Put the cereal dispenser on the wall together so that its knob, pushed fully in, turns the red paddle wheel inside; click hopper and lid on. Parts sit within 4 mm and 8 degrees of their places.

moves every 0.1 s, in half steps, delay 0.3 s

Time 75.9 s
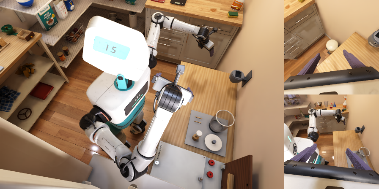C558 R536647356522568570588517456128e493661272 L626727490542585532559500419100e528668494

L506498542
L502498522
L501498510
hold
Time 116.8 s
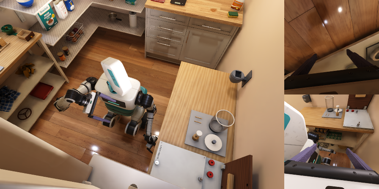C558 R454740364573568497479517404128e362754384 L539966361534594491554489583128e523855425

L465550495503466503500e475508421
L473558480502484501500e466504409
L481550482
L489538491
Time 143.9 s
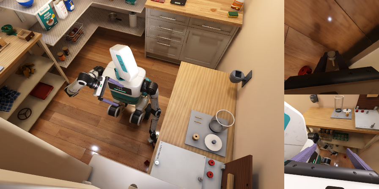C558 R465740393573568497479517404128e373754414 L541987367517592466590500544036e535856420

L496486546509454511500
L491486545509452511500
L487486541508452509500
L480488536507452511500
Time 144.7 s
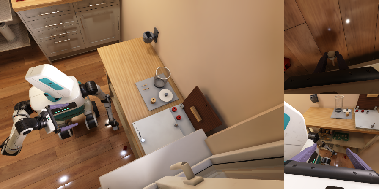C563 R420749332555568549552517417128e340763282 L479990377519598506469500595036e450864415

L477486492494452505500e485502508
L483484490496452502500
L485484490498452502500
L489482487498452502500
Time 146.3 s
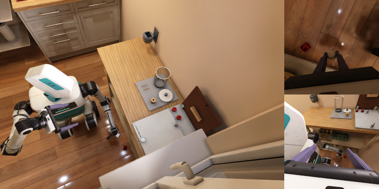C563 R420749332555568548552517416128e340763282 L473951340493600504420492560036e452865404

L515398416481524494500
L515396418479522492500
L518394420479518490500e529486467
L518392424477516488500e529484467
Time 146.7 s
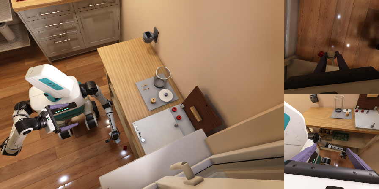C563 R420749332555568548552517417128e340763282 L476933323493600495433499574036e456863398

L516390426476514486500e523484469
L517388428474512485500
L517384432474508483500
L517380436472504483500
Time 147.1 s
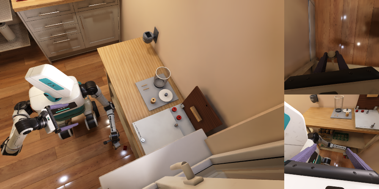C563 R420749332555568549552517417128e340763282 L480909305499598479445517582036e462860390

L516378440470502481500
L514376444470500481500e517482470
L513372448470498483500
L513370456468496483500
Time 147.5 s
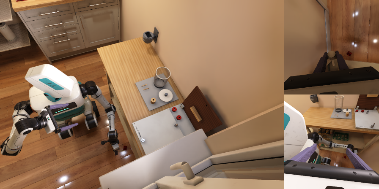C563 R420749332555568548552517417128e340763282 L484883290509591460454540579036e466857383

L512368463466492483500
L513366468464490486500e507480469
L513364474465488488500e509478469
L514364482463486490500e507478467
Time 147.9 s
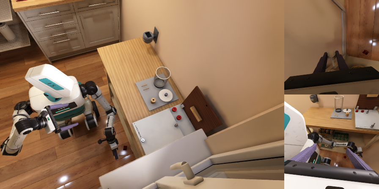C563 R420749332555568549552517417128e340763282 L487851278523575438461566564036e469852374

L513362491461484492500e502480466
L516360500461482494500e500478464
L519360510459480496500e500474464
L522364518458478498500e498474464
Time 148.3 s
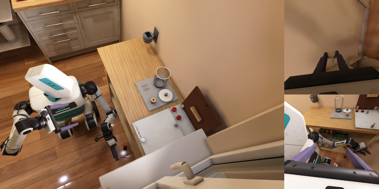C563 R420749332555568548552517416128e340763282 L490821273536553423462584540036e470847366

L525368528456476503500e496472462
L528368537456474507500e496468460
L533372547455472509500e496464460
L536380557455472513500e496462460
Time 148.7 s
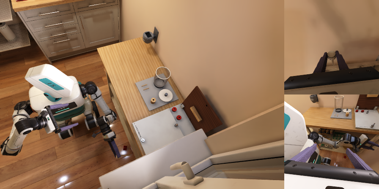C563 R420749332555568548552517417128e340763282 L494794275548530418460591510036e470842360

L541388568453472515500e496460462
L544392578452470517500e496454462
L547404587452468521500e498448464
L550414597454468525500e485442455
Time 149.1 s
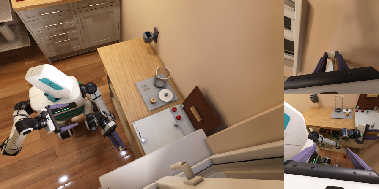C563 R420749332555568549552517417128e340763282 L501766285563507423455585471036e469834351

L553426605455468527500e462438446
L554438611459468528500e443428438
L557452617463468530500e442414442
L559466618467468532500e464404460
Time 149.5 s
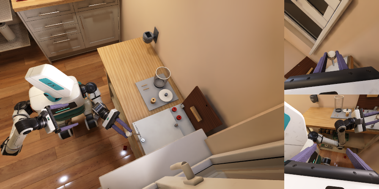C563 R420749332555568548552517417128e340763282 L511744305579494440454560434036e468823342

L563480618474470535500e494398479
L565490618480474536500e505390489
L569502615488482535500e508384501
L572514609494488535500e512380515
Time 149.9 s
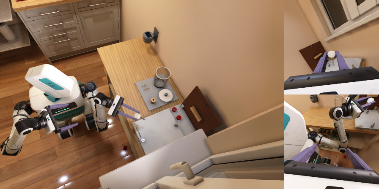C563 R420749332555568549552517417128e340763282 L525733333593502463464523410036e458798329

L575532603498494536500e523390528
L572544593502500536500e536404540
L564552576503504532500e535422543
L552552557505506526500e528442539
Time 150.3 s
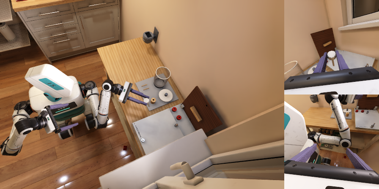C563 R420749332555568549552517417128e340763282 L541734358593525473471505404036e461772332

L538544536504506518500e527468529
L524532522503504512500
L513516511503502506500
hold
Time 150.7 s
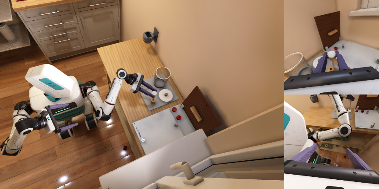C563 R420749332555568549552517416128e340763282 L553745373584546471468500405036e468759341

hold
hold
hold
L500510502
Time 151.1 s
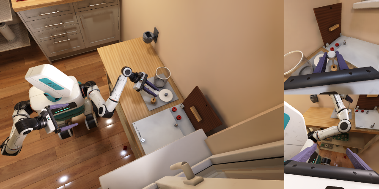C563 R420749332555568548552517416128e340763282 L556749375582550471466500406036e470758342

L500518502
L500522502
L498520500
L500518500
L500516500
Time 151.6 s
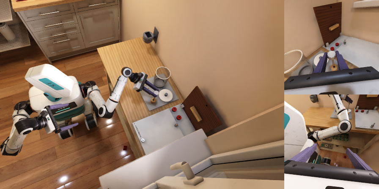C563 R420749332555568548552517416128e340763282 L556751375582550471466500406036e470759341

L500510500
hold
hold
L500516500
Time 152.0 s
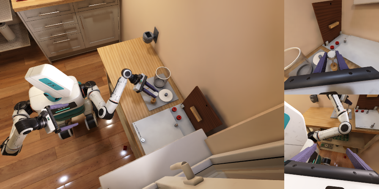C563 R420749332555568548552517416128e340763282 L556755375582550471466500406036e470762340

L500530500
L500532500
L500528500
L500516500
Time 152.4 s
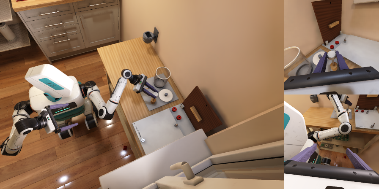C563 R420749332555568548552517416128e340763282 L556756375582550471466500406036e470763340

hold
hold
L500500500500500500522
hold
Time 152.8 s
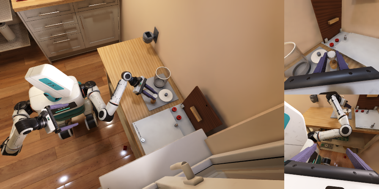C563 R420749332555568548552517416128e340763282 L556762375582550471466500406036e469766338

hold
hold
hold
hold
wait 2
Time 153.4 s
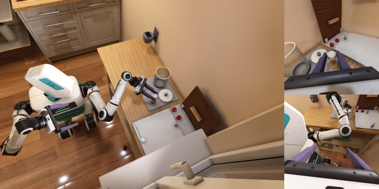C563 R420749332555568548552517417128e340763282 L556762375582550471466500406053e469766338

hold
hold
hold
L485482506e486476501
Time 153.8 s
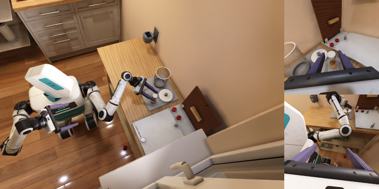C563 R420749332555568548552517416128e340763282 L556762375582550471466500406058e469766338

L473468511e476458505
L479472508e492480505
Le519514506
L498498500500500500485e525522505
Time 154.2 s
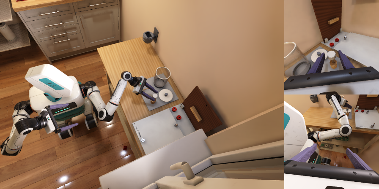C563 R420749332555568548552517417128e340763282 L555761376582550471466500406058e468764338

L483480506e498488504
L467458508502500496500e476464503
L461442496506502483500e465478490
L462434480511504467500e459506476
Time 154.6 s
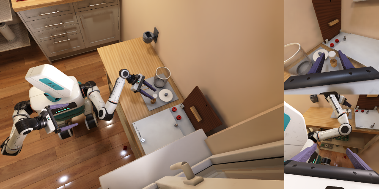C563 R420749332555568548552517417128e340763282 L551757377582550471466500406058e469762339

L456428464519508456500e454528467
L449428455527512451500e456540464
L453438451533514450500
L458452448537514454500
